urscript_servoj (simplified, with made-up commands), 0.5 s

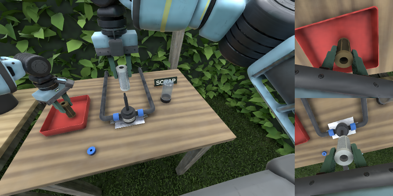R joints 141 7 -90 70 110 -101 -114, 531 -3 258, 0 -1 -100, -3 -100 1, 35. L joints 136 37 -117 77 108 -77 100, 605 281 75, -1 0 -100, -91 42 1, 34. Torso joints 384. Base. Camera 203 -17 450, 70 -15 -69, -21 -98 0
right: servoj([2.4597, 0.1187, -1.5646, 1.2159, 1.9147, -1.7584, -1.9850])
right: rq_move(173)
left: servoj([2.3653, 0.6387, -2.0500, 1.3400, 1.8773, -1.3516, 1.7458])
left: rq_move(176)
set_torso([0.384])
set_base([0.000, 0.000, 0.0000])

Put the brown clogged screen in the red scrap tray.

right: servoj([2.4393, 0.1072, -1.5688, 1.2183, 1.8981, -1.7379, -1.9755])
right: rq_move(196)
left: servoj([2.3479, 0.6390, -2.0497, 1.3415, 1.8662, -1.3348, 1.7505])
left: rq_move(199)
